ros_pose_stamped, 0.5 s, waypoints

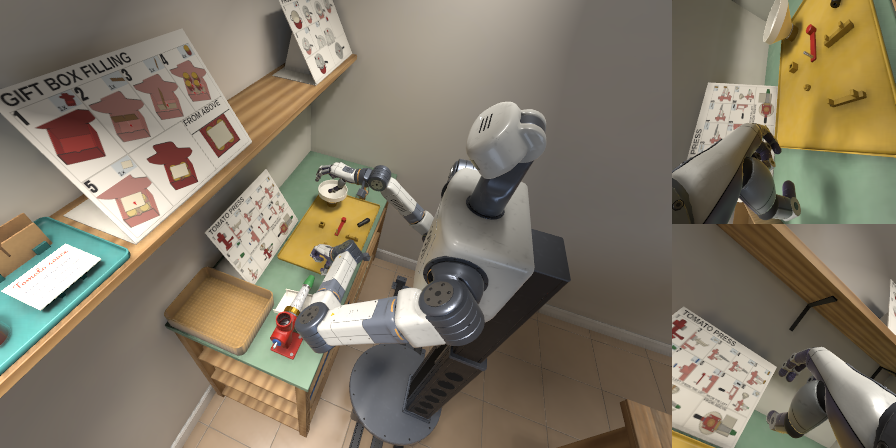R 534 -288 1138, 61 0 -79, 79 -5 61, 51, tips 15 14 124, 23 80 125, 6 80 125, -10 40 66, -21 39 60. L 469 -87 895, 36 30 -89, -64 76 0, 26, tips 17 -19 107, 16 -76 108, 6 -44 74, -10 -40 66, -21 -39 60. Base. Camera 198 594 1891, 21 -67 -72, -93 -36 6
right_pose: {position: {x: 0.5344, y: -0.2879, z: 1.1384}, orientation: {x: 0.685, y: 0.653, z: 0.233, w: 0.224}}
right_gripper: {position: 0.0506}
right_thumb: {thumb_x: 0.0146, thumb_y: 0.0142, thumb_z: 0.1243}
right_index: {index_x: 0.0235, index_y: 0.0796, index_z: 0.1255}
right_middle: {middle_x: 0.0061, middle_y: 0.0799, middle_z: 0.1251}
right_ring: {ring_x: -0.0097, ring_y: 0.0400, ring_z: 0.0658}
right_little: {little_x: -0.0210, little_y: 0.0388, little_z: 0.0598}
left_pose: {position: {x: 0.4694, y: -0.0873, z: 0.8948}, orientation: {x: -0.333, y: 0.912, z: 0.082, w: 0.225}}
left_gripper: {position: 0.0261}
left_thumb: {thumb_x: 0.0165, thumb_y: -0.0186, thumb_z: 0.1068}
left_index: {index_x: 0.0161, index_y: -0.0757, index_z: 0.1079}
left_middle: {middle_x: 0.0061, middle_y: -0.0438, middle_z: 0.0739}
left_ring: {ring_x: -0.0096, ring_y: -0.0398, ring_z: 0.0660}
left_little: {little_x: -0.0213, little_y: -0.0393, little_z: 0.0596}
base: {forward: 0.0000, left: 0.0000, turn_left: 0.000}

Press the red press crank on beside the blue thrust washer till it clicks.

right_pose: {position: {x: 0.5345, y: -0.2923, z: 1.1371}, orientation: {x: 0.686, y: 0.653, z: 0.234, w: 0.222}}
right_gripper: {position: 0.0505}
right_thumb: {thumb_x: 0.0141, thumb_y: 0.0136, thumb_z: 0.1244}
right_index: {index_x: 0.0234, index_y: 0.0801, index_z: 0.1256}
right_middle: {middle_x: 0.0062, middle_y: 0.0805, middle_z: 0.1245}
right_ring: {ring_x: -0.0098, ring_y: 0.0398, ring_z: 0.0661}
right_little: {little_x: -0.0208, little_y: 0.0387, little_z: 0.0598}
left_pose: {position: {x: 0.4693, y: -0.0908, z: 0.8945}, orientation: {x: -0.332, y: 0.912, z: 0.084, w: 0.226}}
left_gripper: {position: 0.0262}
left_index: {index_x: 0.0167, index_y: -0.0762, index_z: 0.1079}
left_middle: {middle_x: 0.0061, middle_y: -0.0439, middle_z: 0.0737}
left_ring: {ring_x: -0.0096, ring_y: -0.0397, ring_z: 0.0659}
left_little: {little_x: -0.0211, little_y: -0.0393, little_z: 0.0597}
base: {forward: 0.0000, left: -0.1147, turn_left: 0.000}
